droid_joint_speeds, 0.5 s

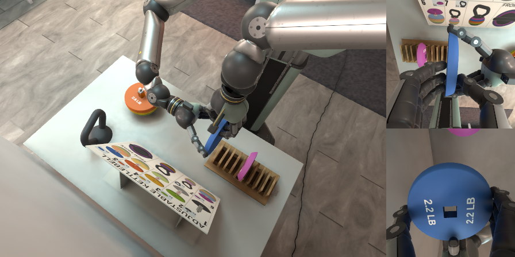R joints 1 51 -18 110 -41 36 -56, 451 -109 269, 19 98 1, -98 19 -1, 126, tips 0 -78 144, 23 72 147, 0 76 146, -23 72 147. L joints 122 -7 -110 92 -65 30 -91, 450 -108 334, 0 1 -100, -19 -98 -1, 16, tips 0 19 145, 23 -15 147, 0 -15 147, -23 -15 147. Torso joints 818. Base. Camera 761 -92 899, -42 -13 -90, -41 91 6

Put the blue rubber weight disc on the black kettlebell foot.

[-0.03, 0.05, -0.01, -0.02, -0.01, -0.01, -0.02, 0.04, 0.000, 0.000, 0.000, 0.000, 0.000, 0.000, 0.000, 0.000, 0.000, 0.000, 0.000, 0.000, 0.07, 0.03, 0.04, 0.01, -0.04, 0.07, -0.02, 0.78, 0.000, 0.011, 0.001, 0.000, -0.014, 0.000, 0.000, -0.015, -0.001, 0.000, -0.013, -0.001, 0.000, 0.000, 0.000, 0.000]
